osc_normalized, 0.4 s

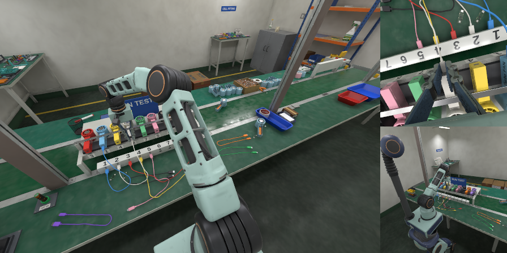R 611 165 161, -5 -1 -100, 1 100 -1, 11. Base. Camera -4 99 716, 67 -32 -67, -43 -90 0

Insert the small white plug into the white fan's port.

[0.000, 0.000, 0.000, 0.000, 0.000, 0.000, 0.66, 0.000, 0.000, 0.000]
